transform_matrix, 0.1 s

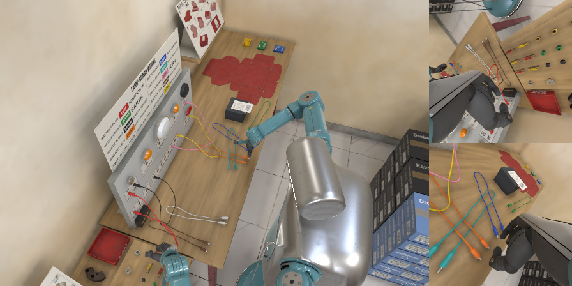R 335 -471 60, -4 17 -98, 16 -97 -17, 12, tips 17 28 107, 17 66 108, 6 44 74. L 541 200 207, 92 -7 -38, 32 70 64, 12, tips 18 -28 106, 18 -66 107, 7 -44 74. Base. Camera 191 532 1329, 20 -61 -77, -95 -32 0
right matrix: 0.987 0.159 -0.036 0.335 0.163 -0.972 0.170 -0.471 -0.008 -0.174 -0.985 0.060; gripper: 0.012; thumb: 0.017 0.028 0.107; index: 0.017 0.066 0.108; middle: 0.006 0.044 0.074
left matrix: -0.224 0.319 0.921 0.541 0.713 0.697 -0.068 0.200 -0.664 0.642 -0.384 0.207; gripper: 0.012; thumb: 0.018 -0.028 0.106; index: 0.018 -0.066 0.107; middle: 0.007 -0.044 0.074
base: 0.000 0.000 0.000

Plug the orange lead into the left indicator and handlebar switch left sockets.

right matrix: 0.987 0.159 -0.027 0.334 0.161 -0.972 0.169 -0.475 0.001 -0.171 -0.985 0.052; middle: 0.006 0.044 0.073
left matrix: -0.224 0.319 0.921 0.541 0.713 0.697 -0.068 0.200 -0.664 0.642 -0.383 0.207; thumb: 0.017 -0.027 0.106
